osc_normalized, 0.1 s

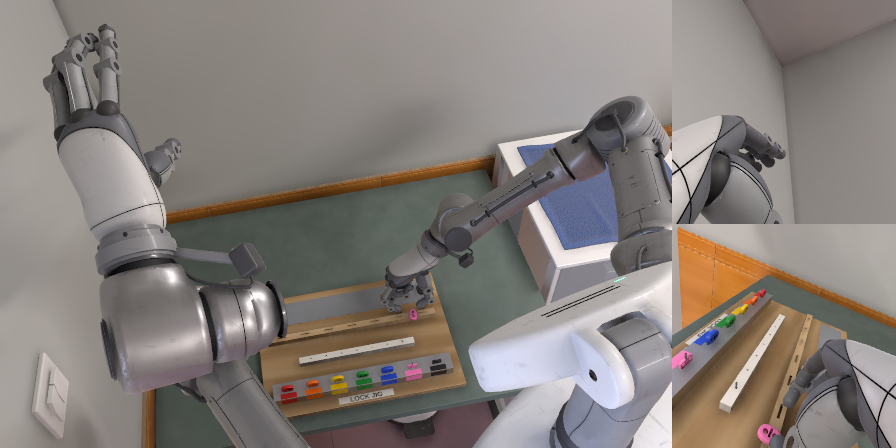R 528 -245 48, -21 14 -97, 56 83 0, 17, tips 16 27 122, 18 75 124, 7 47 80, -11 43 71. L 504 146 853, 77 -62 -17, -35 -19 -92, 104, tips 9 10 133, 25 -112 135, 6 -113 135, -11 -113 131. Base. Camera -7 313 1235, 52 -39 -76, -66 -75 -8

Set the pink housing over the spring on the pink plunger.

[0.000, 0.003, -0.002, 0.022, 0.016, -0.123, 0.67, 0.000, 0.000, 0.000, 0.000, 0.000, 0.000, 0.000, 0.000, 0.000, 0.000, 0.000, 0.000, 0.000, 0.000, 0.000, 0.000, 0.000, 0.000, -1.00, 0.000, 0.000, 0.000, 0.000, 0.000, 0.000, 0.000, 0.000, 0.000, 0.000, 0.000, 0.000, 0.000, 0.000, 0.000]
